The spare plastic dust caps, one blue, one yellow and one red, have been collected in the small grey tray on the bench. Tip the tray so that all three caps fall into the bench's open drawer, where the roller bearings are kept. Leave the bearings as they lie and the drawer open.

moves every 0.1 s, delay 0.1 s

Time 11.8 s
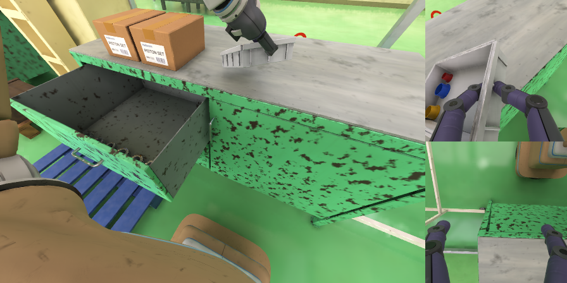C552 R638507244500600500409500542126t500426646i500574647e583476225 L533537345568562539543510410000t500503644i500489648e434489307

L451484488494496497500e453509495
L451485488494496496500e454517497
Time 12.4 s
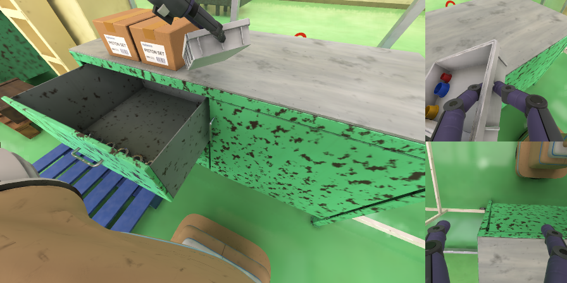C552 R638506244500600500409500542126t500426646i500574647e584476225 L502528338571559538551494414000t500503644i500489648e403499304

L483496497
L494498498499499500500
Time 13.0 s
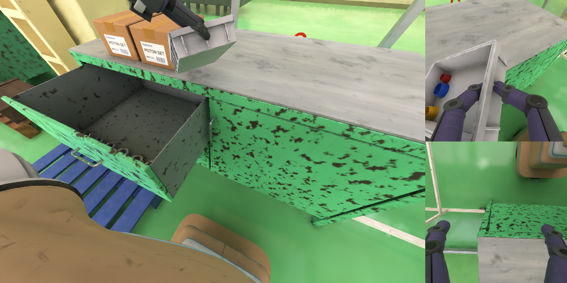C552 R638506244500600500409500542126t500426646i500574647e584476225 L496527337571559538553490416000t500503644i500489648e396504302

hold
L501498498501500500500
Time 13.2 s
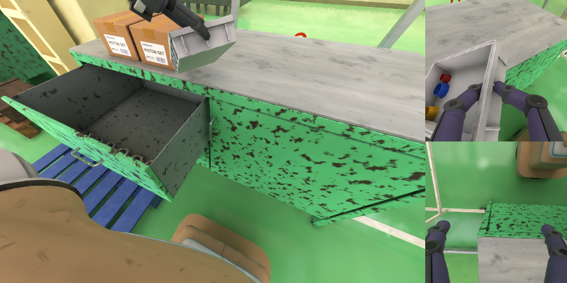C552 R638506244500600500409500542126t500426646i500574647e584476225 L496527337571559538554490416000t500503644i500489648e396504302

hold
hold
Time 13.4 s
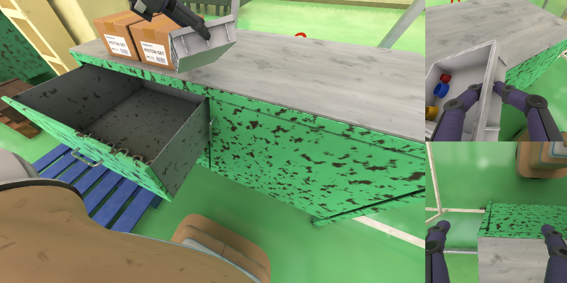C552 R638506244500600500409500542126t500426646i500574647e584476225 L496527337571559538554490416000t500503644i500489648e396504302

Lt500483491i500538473
hold
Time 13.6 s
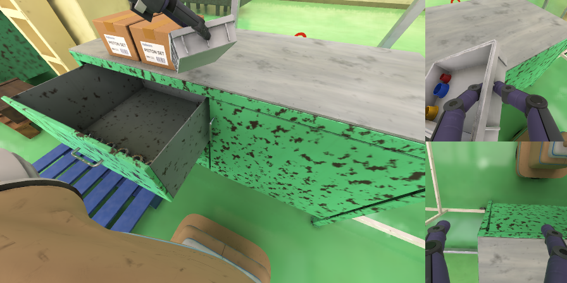C552 R638506244500600500409500542126t500426646i500574647e584476225 L496527337571559538553490416000t500503644i500489648e396504302

L496498498501500500500
L489498496501500499500e492510501
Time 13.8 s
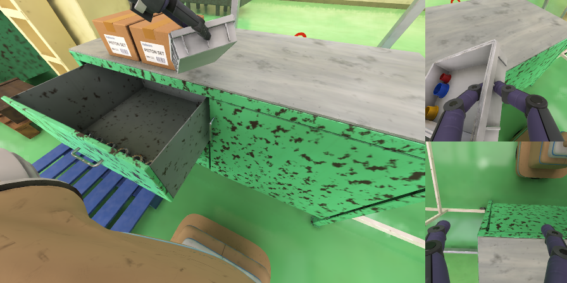C552 R638506244500600500409500542126t500426646i500574647e584476225 L496527337571559539554490416000t500503645i500489647e395504302

L476497493502501498500e481520497
L462497491502502497500e470531491
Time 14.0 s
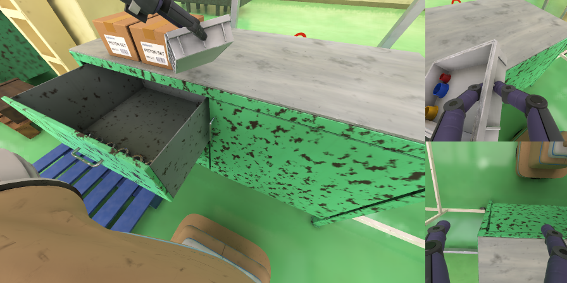C552 R638507244500600500409500542126t500426646i500574647e584476225 L493527336572558539553490416000t500503645i500489647e394506302

L452497489502503495500
L447497489502503495500
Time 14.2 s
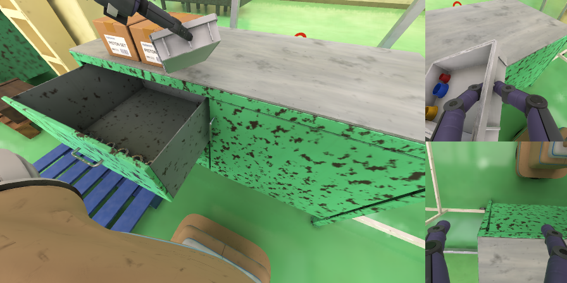C552 R638507244500600500409500542126t500426646i500574647e584476225 L481527334575554538551489415000t500503645i500489647e383517298

L449499490501501494500
L453502494498497492500
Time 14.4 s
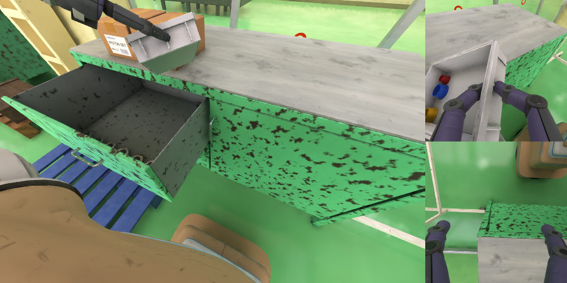C552 R638506244500600500409500542126t500426646i500574647e584476225 L473526332577551538550488414000t500503645i500489647e379522295

L457504498495494491500
L461507502492492490500
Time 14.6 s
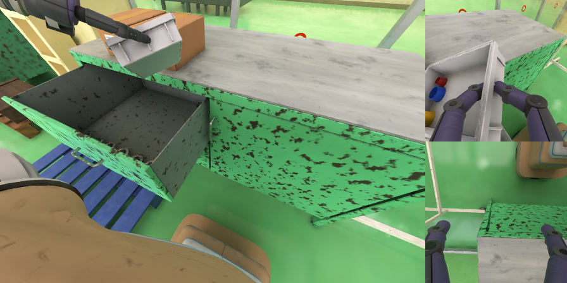C552 R638506245500600500409500542126t500426646i500574647e584476225 L463527331580546539551483416000t500504645i500489647e374531289

L464508504490491488500e487531474
L465509505489491487500e489527472
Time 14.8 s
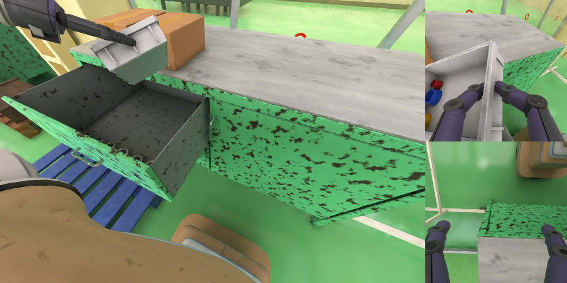C552 R638506245500600500409500542126t500426646i500574647e584476225 L455529332581542541554473421000t500504645i500489647e371539284

L469509506488491489500e493519475
L474508508487491490500e496512481
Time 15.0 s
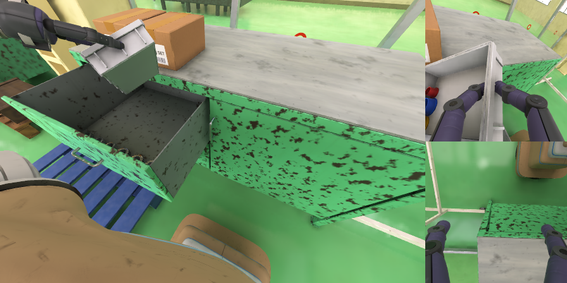C552 R638506245500600500409500542126t500426646i500574647e584476225 L447531334582538543556461427000t500504645i500490647e369546277

L480508511486492491500
L485508512486493492500t500482491i500538473
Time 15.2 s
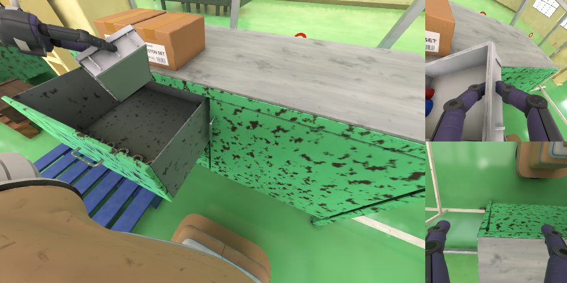C552 R638507245500600500409500542126t500426646i500574647e584476225 L442534336582536545557449436000t500504645i500490647e368549273

L487509513485493492500
L488508514484493492500
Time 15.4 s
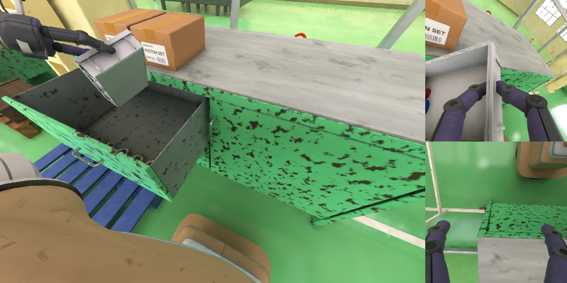C552 R638507245500600500409500542126t500426646i500574647e584476225 L439536339582536544556438445000t500504645i500490647e367550271

L489507513484494492500
L489507513484494492500
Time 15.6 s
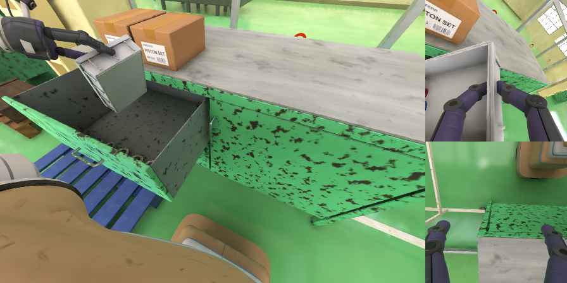C552 R638507245500600500409500542126t500426646i500574647e584476225 L436539343583536543554426459000t500505646i500490647e367549271

L489507514484493492500
L489508515485493492500
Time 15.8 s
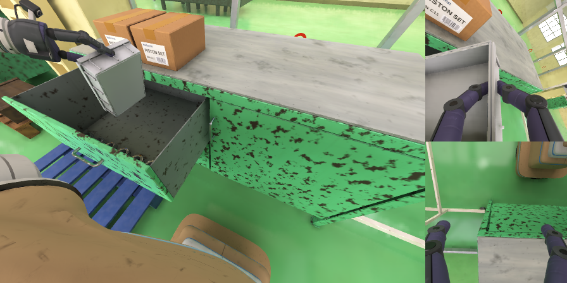C552 R638507245500600500409500542126t500426646i500574647e584476225 L433541346583536543550419471000t500505646i500490646e367548272

L489507515485493491500
L490506516486493490500
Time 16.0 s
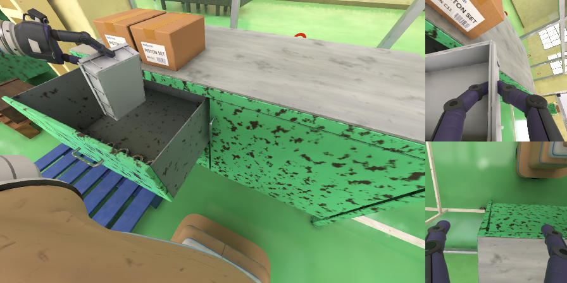C552 R638507245500600500409500542126t500426646i500574647e584476225 L430543350583535543545412483000t500505646i500491646e367548273

L491506517486493490500
L491506517487492490500
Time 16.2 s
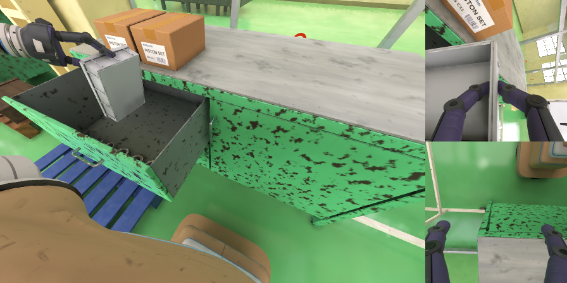C552 R638507245500600500409500542126t500426646i500574647e584476225 L428545354584533543539408495000t500505646i500491646e368547274

L491506517486492489500e502502507
L490505517486493489500
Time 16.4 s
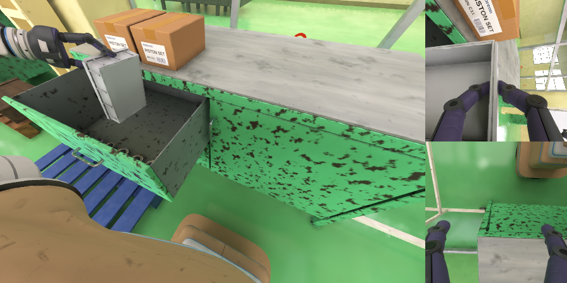C552 R638507245500600500409500542126t500426646i500574647e584476225 L426546358584530545531405507000t500505646i500491646e368547275

L490505517487493489500
L489505516487493488500
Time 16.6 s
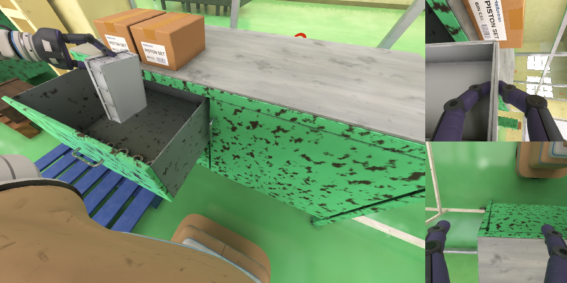C552 R638507245500600500409500542126t500426646i500574647e584476225 L424548362584528546522404518000t500505646i500491646e368547276

L489504516488493487500
L488504516489492486500
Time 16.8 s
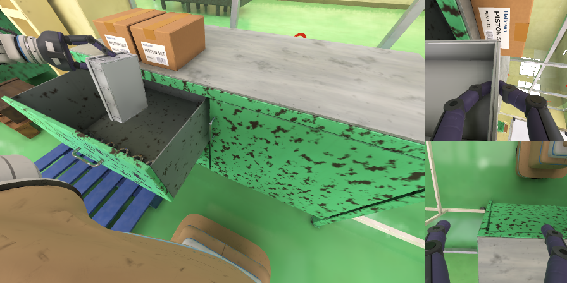C552 R638507245500600500409500542126t500426646i500574647e584476225 L422549365585525547514404525000t500505646i500491646e369547277

L487504515490492486500
L486504515490492486500
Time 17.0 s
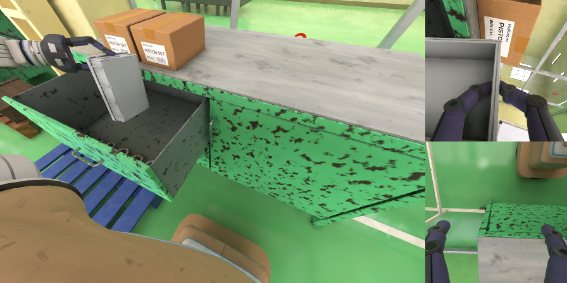C552 R638507245500600500409500542126t500426646i500574647e584476225 L419550369584520550502406534000t500505646i500491646e369548277

L487503514490492485500
L487503514490493485500
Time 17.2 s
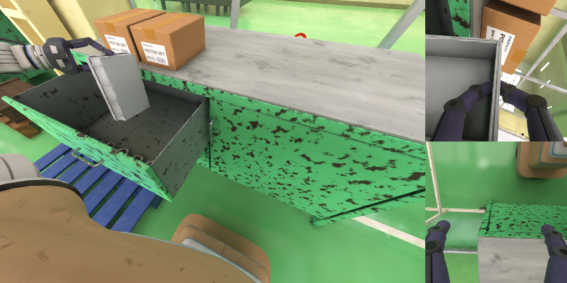C552 R638507245500600500409500542126t500426646i500574647e584476225 L416551372583515553490409541000t500505646i500491646e369549277

L487502512490493485500
L487500511490493484500e503512502
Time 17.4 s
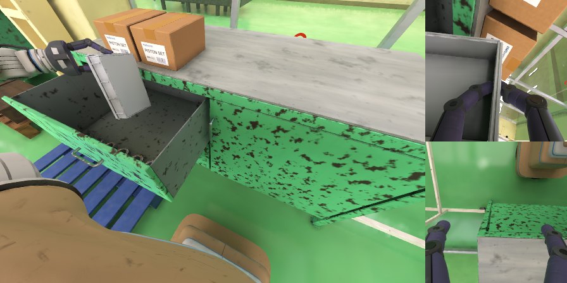C552 R638507245500600500409500542126t500426646i500574647e584476225 L413552376582508557475416548000t500505646i500491646e369551278

L486499509491493484500t500480489i500536474
L486499507492493485500
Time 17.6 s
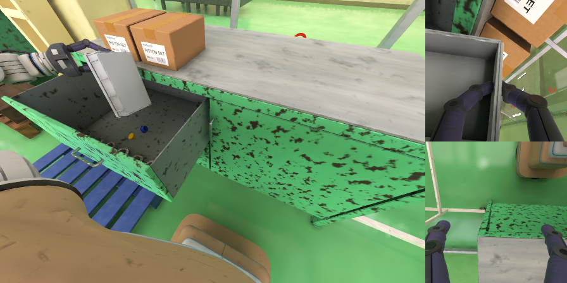C552 R638506245500600500409500542126t500426646i500574647e584476225 L409552379579503561463423552000t500505646i500491646e370554278

L487499506492493484500e500509494
L487499507491493483500
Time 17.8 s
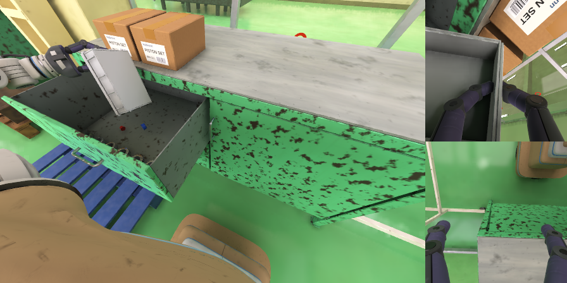C552 R638506245500600500409500542126t500426646i500574647e584476225 L407552380577499564454429554000t500505646i500491646e370555277

L488498506493494485500
L490498505495495488500e501507499
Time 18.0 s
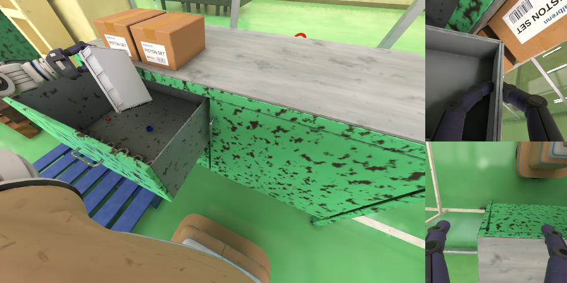C552 R638506245500600500409500542126t500426646i500574647e584476225 L403552383573492568441441555000t500506646i500491646e370558276

L494498502496497492500e500502498
L498498500498499496500
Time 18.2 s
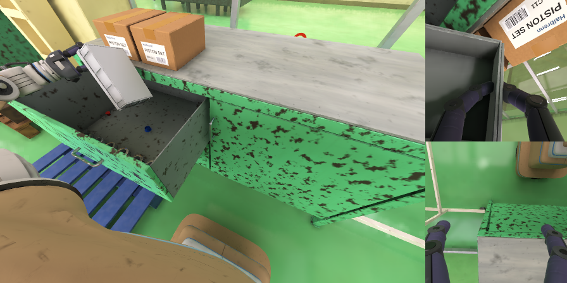C552 R638506245500600500409500542126t500426646i500574647e585476225 L402552383570490570437446556000t500506646i500491646e370559275

hold
hold
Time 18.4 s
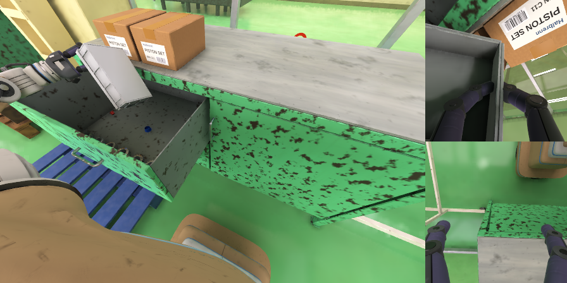C552 R638506245500600500409500542126t500426646i500574647e585476225 L402552384570489570436447556000t500506646i500491646e370559275

hold
hold
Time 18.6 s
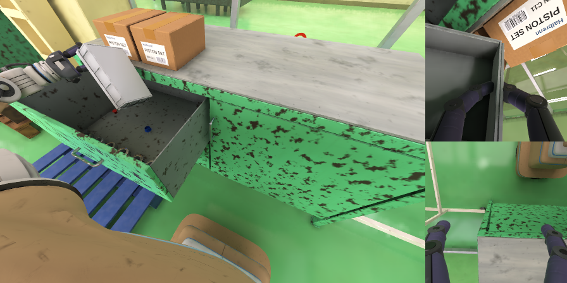C552 R638506245500600500409500542126t500426646i500574647e585476225 L402552384570489570436447556000t500506646i500491646e370559275

L500497498499500499500
hold
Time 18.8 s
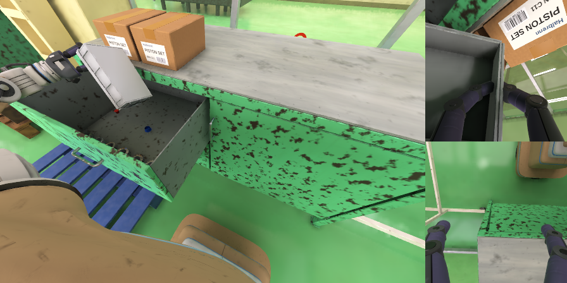C552 R638506245500600500409500542126t500426646i500574647e585476225 L402552384570489570436448556000t500506646i500491646e370559275

L501497498
hold
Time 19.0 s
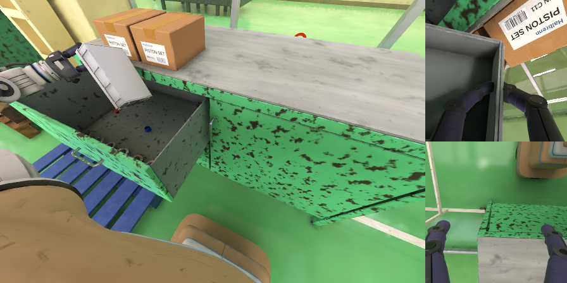C552 R638506245500600500409500542126t500426646i500574647e585476225 L402552384570489570436448556000t500506646i500491646e370559275

hold
hold
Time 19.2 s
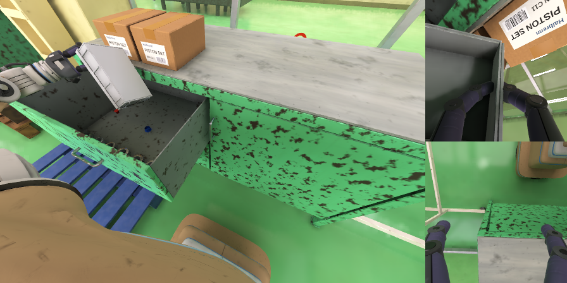C552 R638506245500600500409500542126t500426646i500574647e584476225 L402552384570489570436448556000t500506646i500491646e370559275

L502498497501501502500t500479488i500535475
L505497496502502505500
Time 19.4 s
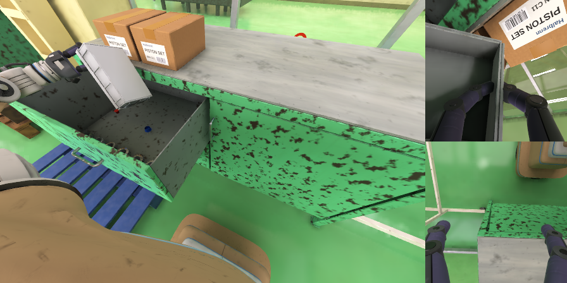C552 R638506245500600500409500542126t500426646i500574647e584476225 L402552383571490570437447556000t500506646i500491646e370558275

L509497493504503509500
L512497491506504513500
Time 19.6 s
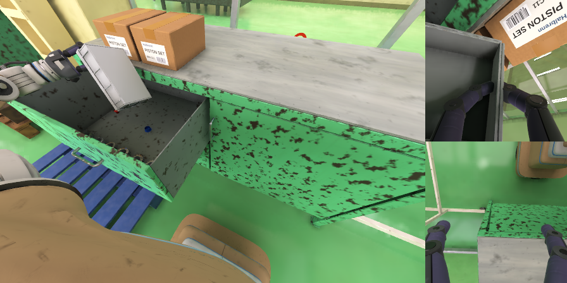C552 R638506245500600500409500542126t500426646i500574647e584476225 L404552382573493568442441556000t500506646i500491646e370557275

L514497490508506515500
L514497490508507516500
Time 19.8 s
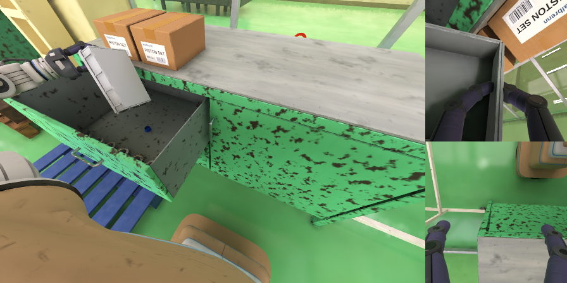C552 R638506245500600500409500542126t500426646i500574647e584476225 L407552380576497565451432554000t500506646i500491646e369554275

L514497490508506515500
L515496490509507515500
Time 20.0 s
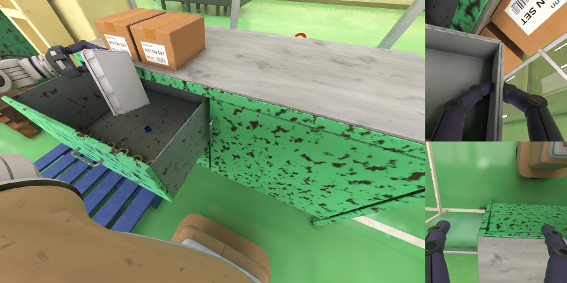C552 R638506245500600500409500542126t500426646i500574647e584476225 L410552378579503561462423552000t500506646i500491646e369551275

L514495488509507515500
L514494486509507516500
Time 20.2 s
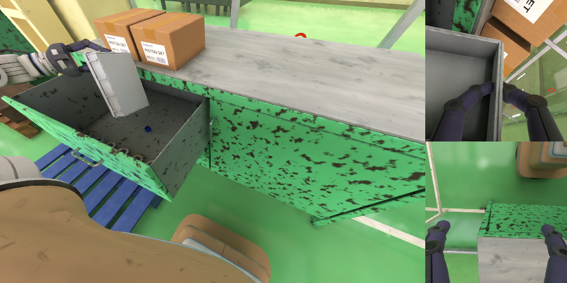C552 R638506245500600500409500542126t500426646i500574647e584476225 L412552377581507558471418549000t500506646i500491646e368549275

L514493484510507515500
L514492483510507514500
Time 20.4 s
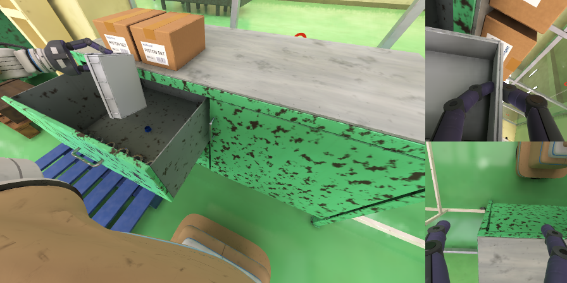C552 R638506245500600500409500542126t500426646i500574647e584476225 L416551373583514554487410543000t500505646i500491646e368546275

L514492482510507515500
L514492482510508515500
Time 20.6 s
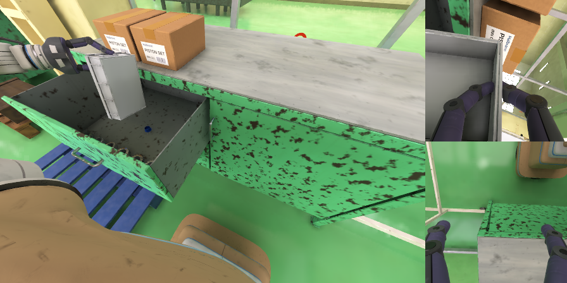C552 R638506245500600500409500542126t500426646i500574647e584476225 L419550369584519551499407536000t500505646i500491646e367545274

L513492482511508514500e500496502
L512491482512508513500
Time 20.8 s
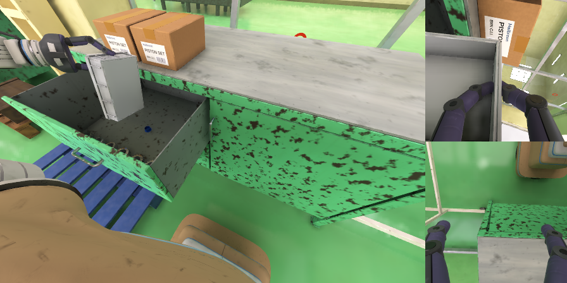C552 R638506245500600500409500542126t500426646i500574647e584476225 L421549366584523549508405530000t500505646i500491646e367544274

L512490481513507512500
L511491481513507512500
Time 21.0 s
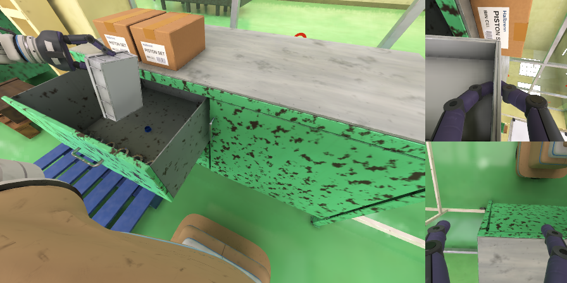C552 R638506245500600500409500542126t500426646i500574647e584476225 L424547362584527547521404518000t500505646i500491646e367543272

L510490480513507512500
L510490480514507511500
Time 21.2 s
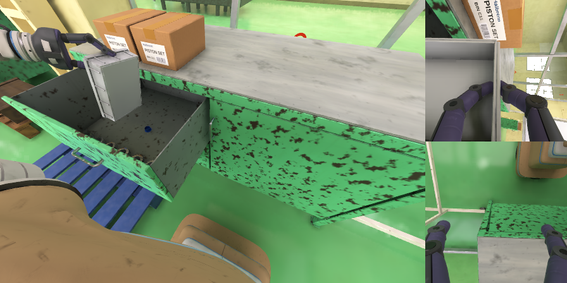C552 R638506245500600500409500542126t500426646i500574647e584476225 L426546358584531545531405507000t500505646i500491646e367543271

L510490480514507511500
L511490480514508511500
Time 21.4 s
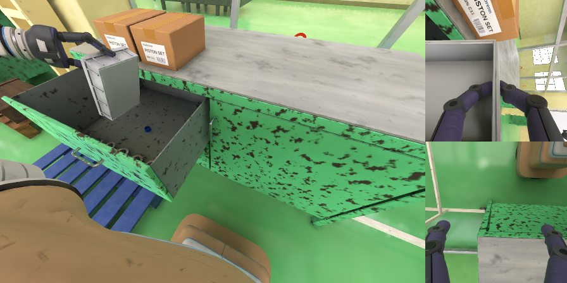C552 R638507245500600500409500542126t500426646i500574647e584476225 L428545354583532545537407498000t500505646i500491646e366543270

L511489481514508511500e500500500
L511489482514507510500t500479488i500534476
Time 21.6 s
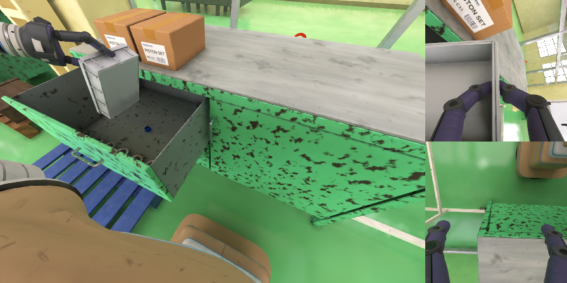C552 R638506245500600500409500542126t500426646i500574647e584476225 L430543350583535543544411486000t500505646i500491646e366543268

L511489483515507509500
L512489483516507508500
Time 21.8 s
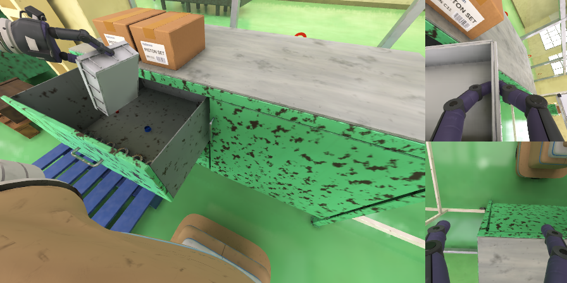C552 R638506245500600500409500542126t500426646i500574647e584476225 L433540347583536543550417475000t500505646i500491646e366543268

L513488483517507508500
L512488484517507508500
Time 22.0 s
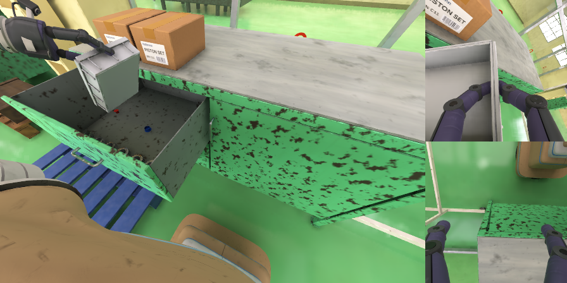C552 R638506245500600500409500542126t500426646i500574647e584476225 L436538343582536544554427459000t500505646i500491646e366543266

L512488484516506508500
L513488484516506508500
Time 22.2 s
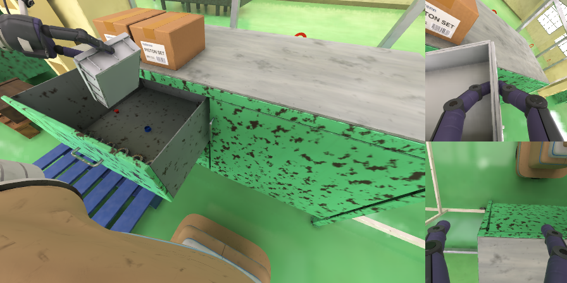C552 R638506245500600500409500542126t500426646i500574647e584476225 L438536340582536544556433450000t500505646i500491646e365543265

L515488485516507509500
L517488486515508510500e502497512
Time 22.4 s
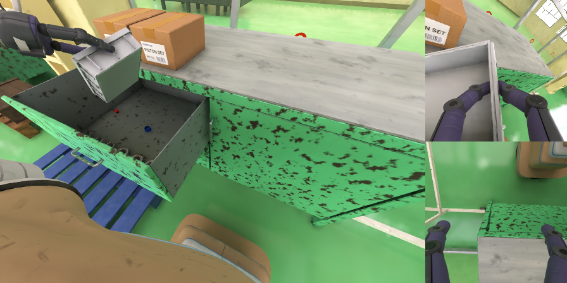C552 R638506245500600500409500542126t500426646i500574647e584476225 L441534337582536545557444441000t500505646i500491646e365543264

L523488488514508510500
L529488490513509511500
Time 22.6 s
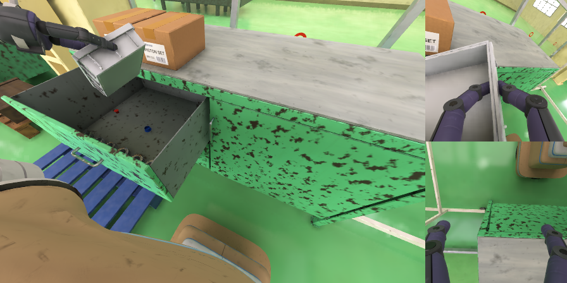C552 R638506245500600500409500542126t500426646i500574647e584476225 L445532335582537544558455432000t500505646i500491646e366543266

L533487491512510512500
L536487492511510512500
